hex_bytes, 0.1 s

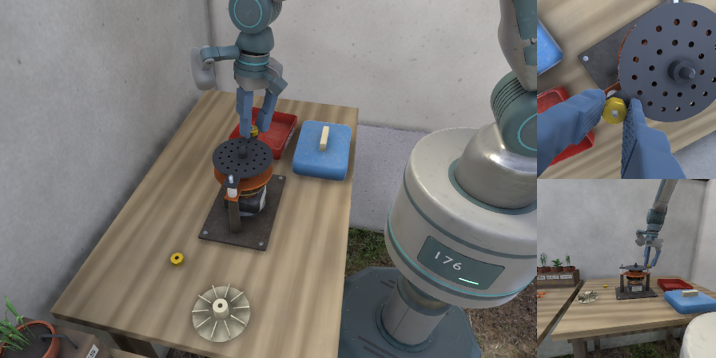R -45 451 623, -9 99 -6, -86 -11 -49, 24. Base. Camera 620, 0 69 72, 100 0 0

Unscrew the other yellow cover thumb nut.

8227FB7F980385453CFFF800800800
